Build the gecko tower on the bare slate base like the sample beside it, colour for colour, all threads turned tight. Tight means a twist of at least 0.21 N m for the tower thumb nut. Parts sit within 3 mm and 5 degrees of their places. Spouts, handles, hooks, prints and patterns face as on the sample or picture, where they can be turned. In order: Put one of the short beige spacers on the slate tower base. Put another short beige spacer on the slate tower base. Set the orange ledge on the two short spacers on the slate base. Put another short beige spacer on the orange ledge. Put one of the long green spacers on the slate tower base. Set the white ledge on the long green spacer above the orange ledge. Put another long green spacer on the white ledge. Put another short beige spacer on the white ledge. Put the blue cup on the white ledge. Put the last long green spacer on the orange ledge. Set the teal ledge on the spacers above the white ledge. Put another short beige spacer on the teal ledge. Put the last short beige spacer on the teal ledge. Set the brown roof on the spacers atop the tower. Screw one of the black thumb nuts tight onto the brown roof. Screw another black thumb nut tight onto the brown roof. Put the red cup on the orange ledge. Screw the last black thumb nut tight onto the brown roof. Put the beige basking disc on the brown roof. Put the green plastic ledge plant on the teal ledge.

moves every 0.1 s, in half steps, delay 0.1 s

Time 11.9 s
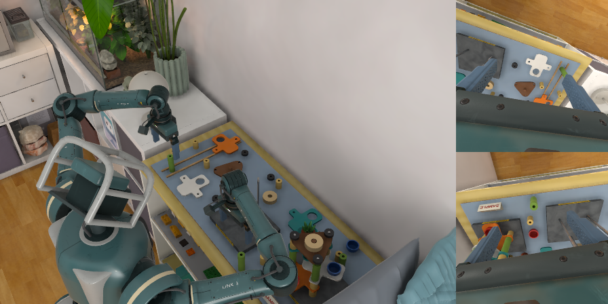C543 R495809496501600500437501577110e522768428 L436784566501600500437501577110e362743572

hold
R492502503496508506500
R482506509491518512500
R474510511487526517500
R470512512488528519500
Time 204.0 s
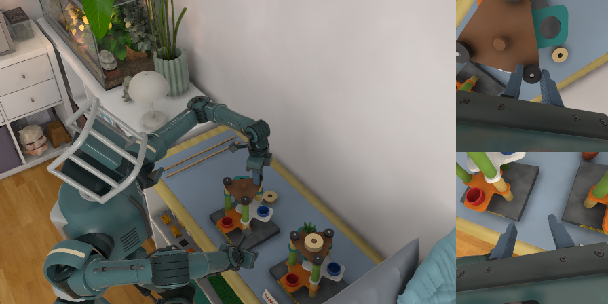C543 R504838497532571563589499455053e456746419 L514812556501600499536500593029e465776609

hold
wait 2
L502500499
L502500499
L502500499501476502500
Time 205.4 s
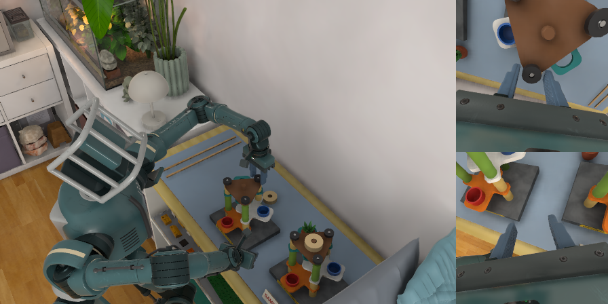C543 R504838497532571563589499455053e456746419 L514812556501600500428501570040e465776609

L500500500500394500500
L500500500500396500500
L500500500500396500500e498494501
L500500500500396500500
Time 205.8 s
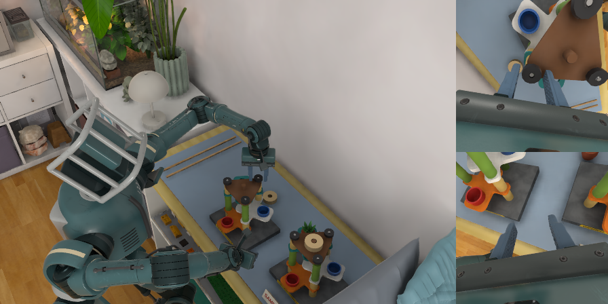C543 R504838497532571563589499455053e456746419 L514812556501600500400501500040e465776609

L500500500500396500500
L500502500500396500500
L500500500500396500500
L500500500500396500500
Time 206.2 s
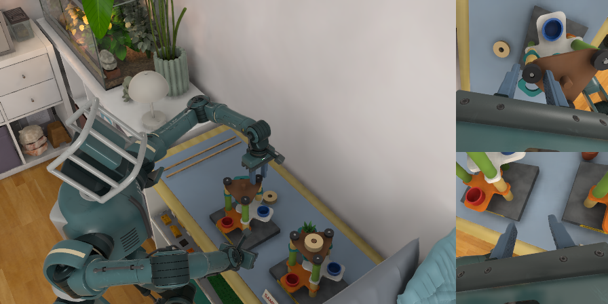C543 R504838497532571563589499455053e456746419 L514812556501600499429500430040e465776609

L500500500500394500500
L500500500500394500500e498494501
L500500500500396500500
L500498500500396500500
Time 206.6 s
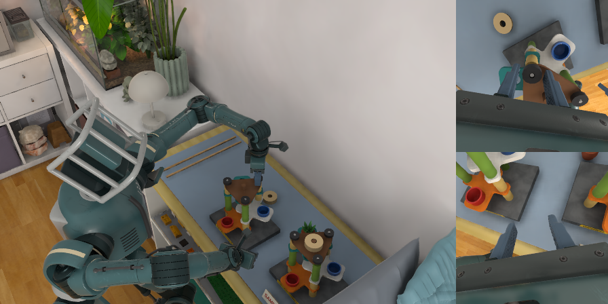C543 R504838497532571563589499455053e456746419 L514812556501600499498499400040e465776609

L500500500500396500500
L500500500500422500495
hold
L500500500501502502495
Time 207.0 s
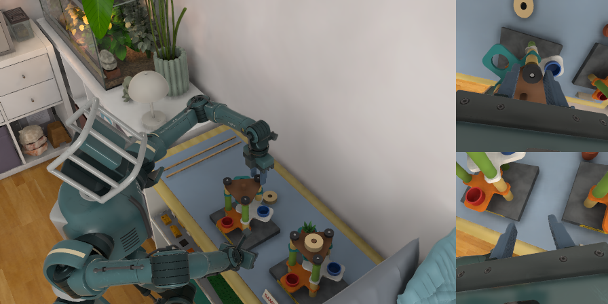C543 R504838497532571563589499455053e456746419 L514812556501600499563499422038e465775609

L500500500501522502495
L500500500500548500495
L498500501500578500495e495496504
L500500500500598500500
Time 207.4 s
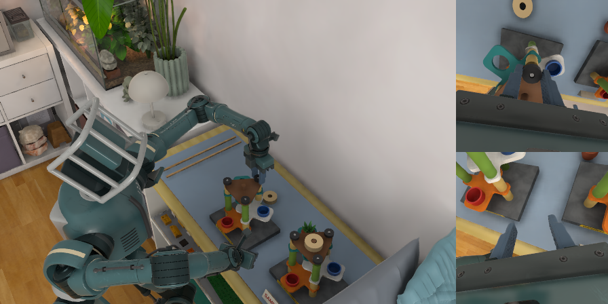C543 R504838497532571563589499455053e456746419 L514812556501600500551499414031e465776609

L500500500500604500495
L500500500500606500500
L498500501500606500500
L498500501500606500500
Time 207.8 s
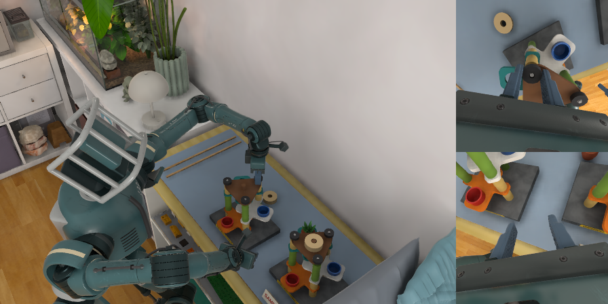C543 R504838497532571563589499455053e456745419 L514812556501600500479500402030e465775609

L498500501500606500500
L500500500500604500500e498496501
L500500500500604500500
L498500501500606500500
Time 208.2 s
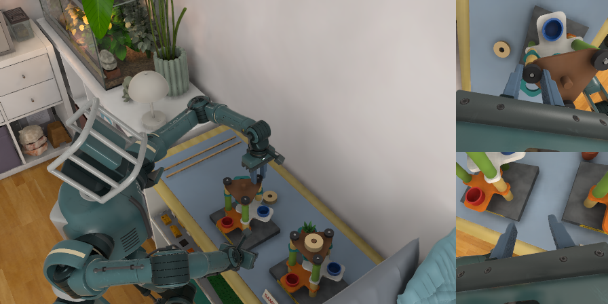C543 R504838497532571563589499455053e456745419 L514812556501600500416501445030e465776609

L498500501500606500500
L498500501500604500500
L500500500500604500500
L500500500500606500500
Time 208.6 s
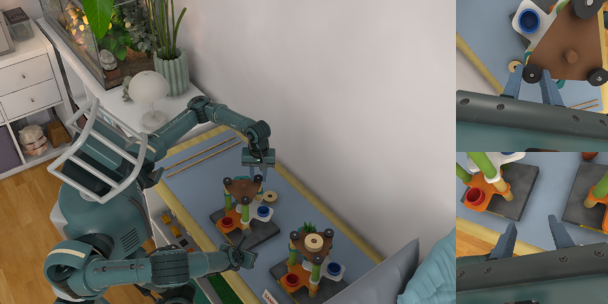C543 R504838497532571563589499455053e456745420 L514812556501600500402501519030e465776609

L500500500500606500500e498494501
L498500501500606500500
L498500501500606500500
L498500501500606500500
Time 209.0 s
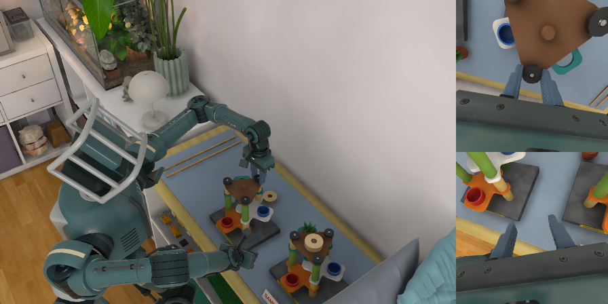C543 R504838497532571563589499455053e456745419 L514812556501600500444501583030e465776609

L500500500500604500500
L500500500500606500500
L500500500500606500500
L498500501500582500500
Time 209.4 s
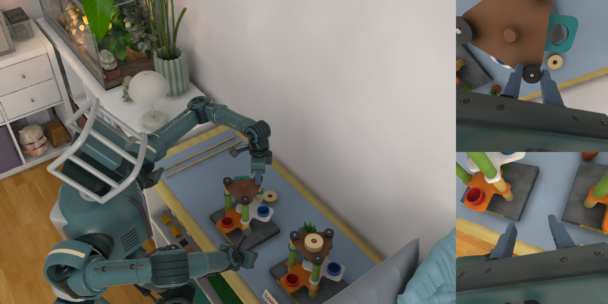C543 R504838497532571563589499455053e456745419 L514812556501600500518500598030e465777609

L498500501500540500500
hold
L500500500500502500500
hold
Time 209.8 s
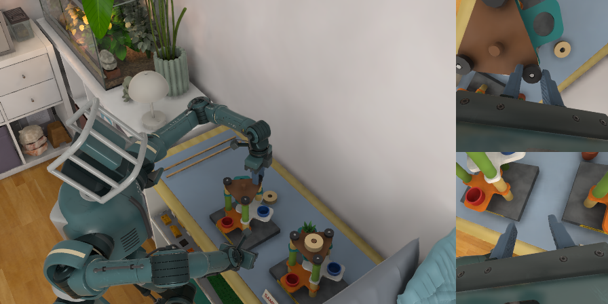C543 R504838497532571563589499455053e456745419 L514812556501600500553500585030e465777609

hold
L498500501500498500510
L498500501500492500500
L500500500500456500500e498492501
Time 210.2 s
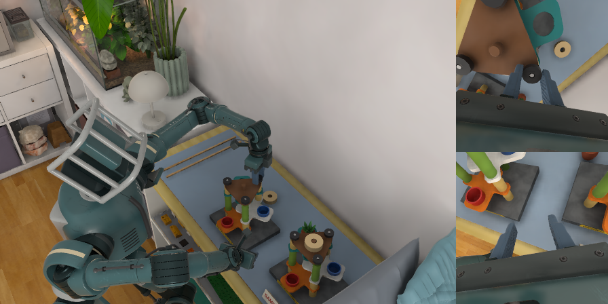C543 R504838497532571563589499455053e456745419 L514812556501600500553500585034e465777609

L500500500500416500500
L502500499500396500500
L500500500500392500500
L500500500500394500500
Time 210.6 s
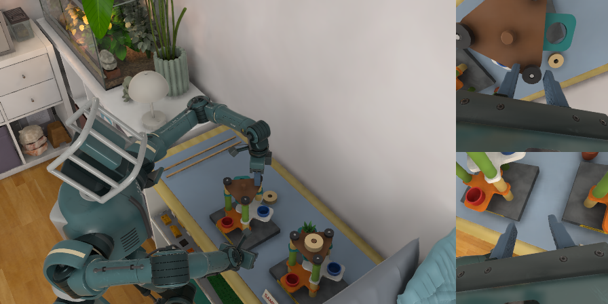C543 R504838497532571563589499455053e456745419 L514813556501600500504500600040e465776609

L500500500500394500500
L500500500500392500500
L500500500500392500500e498494501
L500500500500392500500
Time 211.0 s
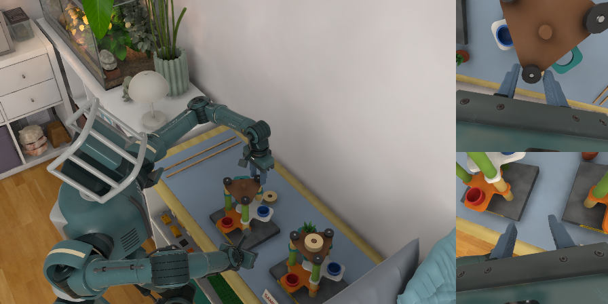C543 R504838497532571563589499455053e456745419 L514812556501600500432501573040e465777609

L500500500500392500500
L500500500500394500500
L500500500500392500500
L500500500500392500500
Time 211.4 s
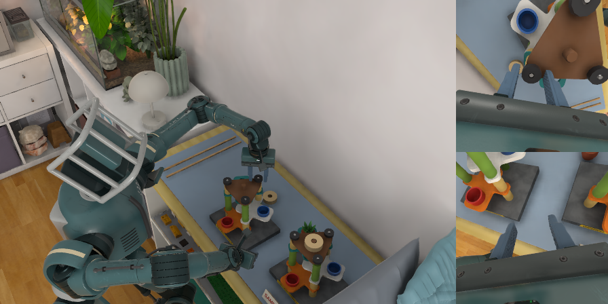C543 R504838497532571563589499455053e456745419 L514813556501600500400501503040e465776609

L500500500500392500500e498494501
L500500500500392500500
L500500500500392500500
L500500500500394500500
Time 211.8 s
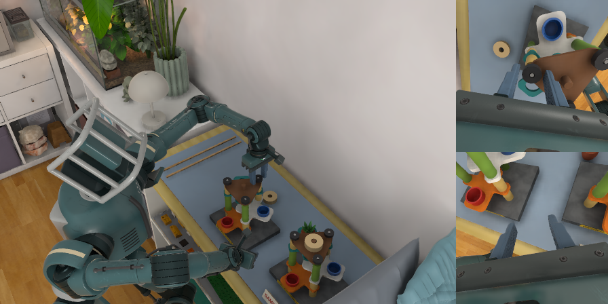C543 R504838497532571563589499455053e456745419 L514812556501600500428500430040e465775609

L500500500500392500500
L500500500500392500500
L500500500500392500500e498494501
L500500500500392500500
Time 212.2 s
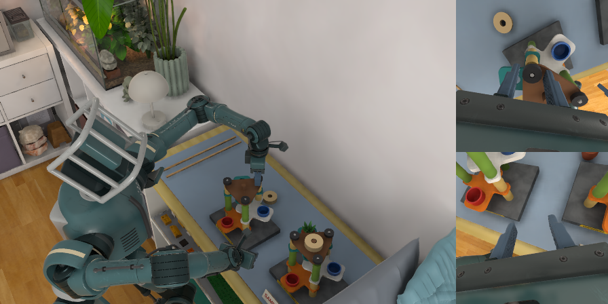C543 R504838497532571563589499455053e456745419 L514813556501600499499499400040e465776609

L500500500500392500500
L500500500500394500500
L500500500500402500495
L500500500500440500500
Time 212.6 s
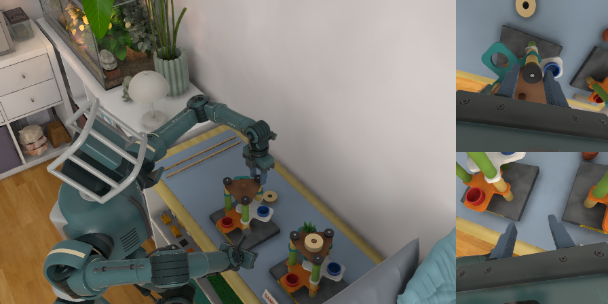C543 R504838497532571563589499455053e456745419 L514813556501600499571499429040e464775609

L500500500501484502495
L500500500501514502495
L500500500500534500495
L498500501500564500495
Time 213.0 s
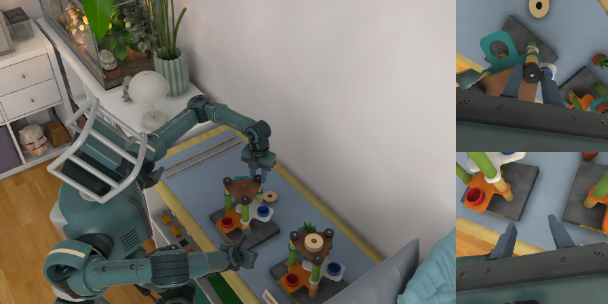C543 R504838497532571563589499455053e456745419 L514813556501600500584499446031e465775609

L498500501500592500500e498496501
L500500500500606500495
L498500501500608500500
L498500501500608500500
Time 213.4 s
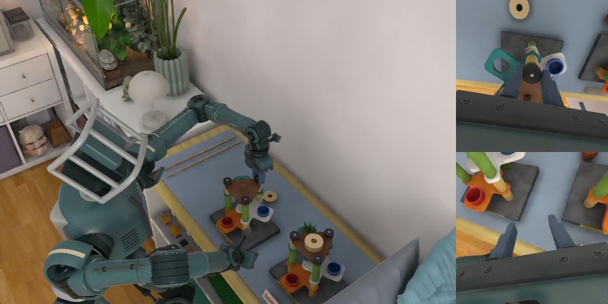C543 R504838497532571563589499455053e456745420 L514813556501600500539499408030e465775609

L498500501500608500504
L498500501500606500500
L498500501500606500500e498494501
L498500501500606500500
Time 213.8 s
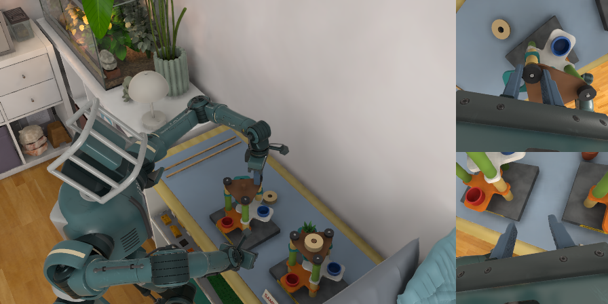C543 R504838497532571563589499455053e456745420 L514813556501600500462500407030e465776609

L498500501500608500500
L498500501500608500500
L498500501500608500500
L498500501500608500500
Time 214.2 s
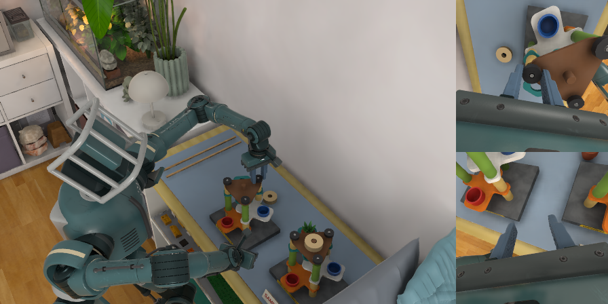C543 R504838497532571563589499455053e456745419 L514813556501600500408501461030e465776609

L498500501500608500500
L498500501500606500500
L498500501500608500500e498496501
L500500500500608500500
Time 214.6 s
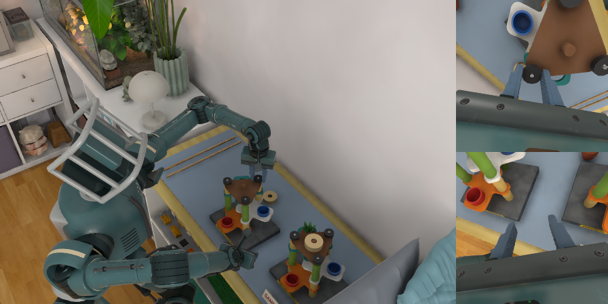C543 R504838497532571563589499455053e456745419 L514813556501600500408501538030e465777609

L500500500500608500500
L500500500500606500500
L498500501500608500500
L500500500500608500500
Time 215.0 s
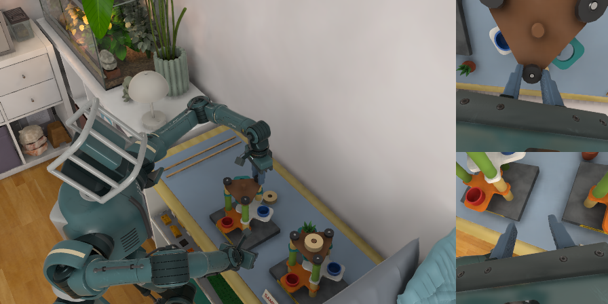C543 R504838497532571563589499455053e456745419 L514813556501600500462501593030e465776609

L500500500500600500500
L500500500500562500500
L500500500500524500500
hold
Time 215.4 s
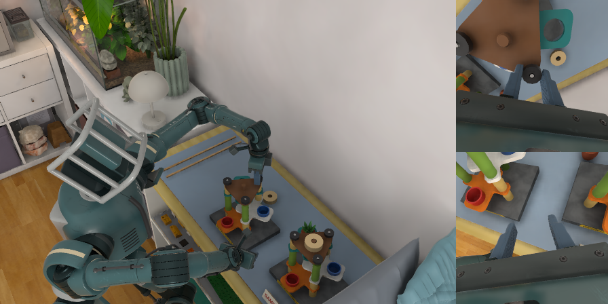C543 R504838497532571563589499455053e456745419 L514813556501600500527500596030e465777609

hold
L500500500500500500510
hold
hold
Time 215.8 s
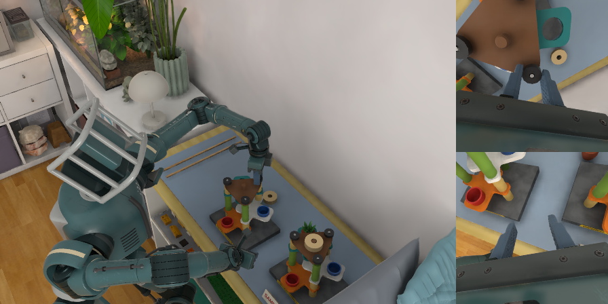C543 R504838497532571563589499455053e456745419 L514813556501600500529500596032e465777609

hold
L500500500500492500500e498492501
L500500500500458500500
L500498500500420500500
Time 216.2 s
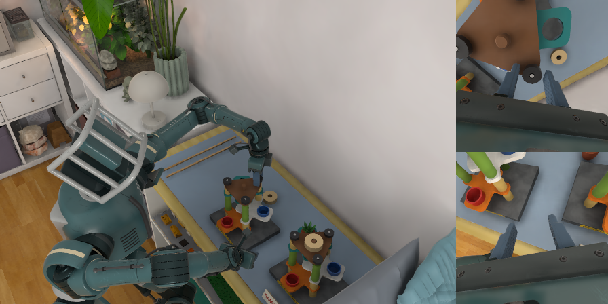C543 R504838497532571563589499455053e456745419 L514813556501600500527500596040e465777609

L500500500500400500500
L500500500500396500500
L500500500500396500500
L500500500500396500500
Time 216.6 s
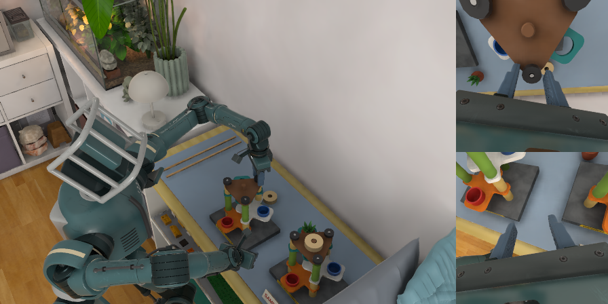C543 R504838497532571563589499455053e456745419 L514813556501600500462501593040e465777609

L500500500500396500500e498494501
L500500500500396500500
L500500500500396500500
L500500500500396500500
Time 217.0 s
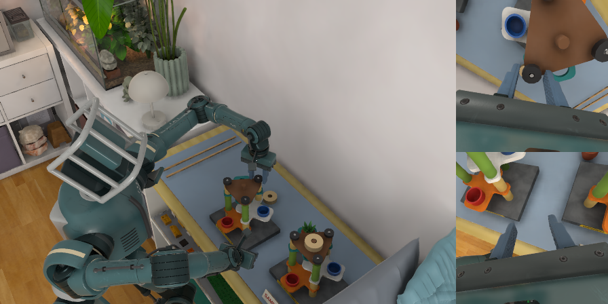C543 R504838497532571563589499455053e456745419 L514813556501600500409501541040e465776609

L500500500500396500500
L500500500500396500500
L500500500500396500500e498494501
L500500500500396500500
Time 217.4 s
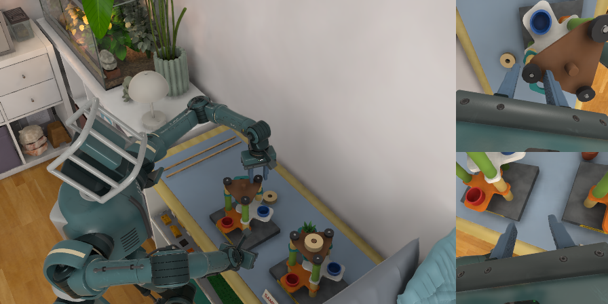C543 R504838497532571563589499455053e456745419 L514813556501600500406500466040e465776609

L500500500500396500500
L500500500500396500500
L500500500500396500500
L500500500500396500500
